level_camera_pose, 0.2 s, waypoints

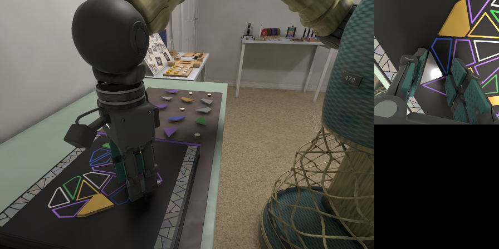R -91 259 262, 0 100 -1, -63 0 78, 41. Camera 1110, 0 50 87, 100 0 0
R477565316500600499437500578041

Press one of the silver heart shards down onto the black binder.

R473564317488599498438494578041
